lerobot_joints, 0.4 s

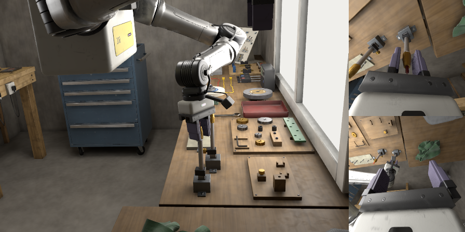R joints 101 41 -84 119 104 -98 80, 424 -146 488, 0 0 -100, 0 -100 0, 94. L joints 66 15 -106 125 53 -85 -105, 279 -15 180, 8 -6 -100, -65 -76 0, 29. Torso joints 670. Camera 327 -931 555, -12 94 -33, 99 10 -7
{"right_j1.pos": 101.1, "right_j2.pos": 41.1, "right_j3.pos": -83.5, "right_j4.pos": 119.2, "right_j5.pos": 104.1, "right_j6.pos": -97.8, "right_j7.pos": 79.7, "right_grip.pos": 100, "left_j1.pos": 66.3, "left_j2.pos": 14.9, "left_j3.pos": -106.2, "left_j4.pos": 124.7, "left_j5.pos": 53.1, "left_j6.pos": -84.7, "left_j7.pos": -105.5, "left_grip.pos": 31, "t1.pos": 669.5}

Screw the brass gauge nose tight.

{"right_j1.pos": 101.1, "right_j2.pos": 41.1, "right_j3.pos": -83.5, "right_j4.pos": 119.2, "right_j5.pos": 104.1, "right_j6.pos": -97.8, "right_j7.pos": 79.7, "right_grip.pos": 100, "left_j1.pos": 66.9, "left_j2.pos": 13.9, "left_j3.pos": -105.1, "left_j4.pos": 121.9, "left_j5.pos": 60.1, "left_j6.pos": -85.5, "left_j7.pos": -107.9, "left_grip.pos": 11, "t1.pos": 669.6}
